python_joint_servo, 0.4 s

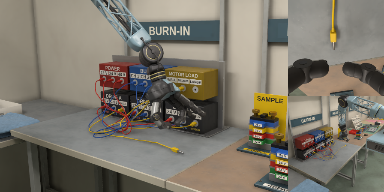R joints -4 71 -32 85 22 23 -20, 778 -314 946, 5 -38 -93, 99 -8 8, 20, tips 0 -23 158, 30 123 158, 0 20 160, -30 123 159. Torso joints 773. Camera -127 -1266 1330, 62 76 -20, 77 -63 -3
arm.servo_j([-0.078, 1.237, -0.558, 1.489, 0.381, 0.401, -0.350])
arm.gripper.move(0.020)
arm.move_thumb(0.000, -0.023, 0.158)
arm.move_index(0.030, 0.123, 0.158)
arm.move_middle(0.000, 0.020, 0.160)
arm.move_ring(-0.030, 0.123, 0.159)
torso.move(0.773)

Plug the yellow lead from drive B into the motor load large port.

arm.servo_j([-0.060, 1.315, -0.533, 1.444, 0.389, 0.359, -0.332])
arm.gripper.move(0.019)
arm.move_index(0.030, 0.125, 0.157)
arm.move_ring(-0.030, 0.126, 0.157)
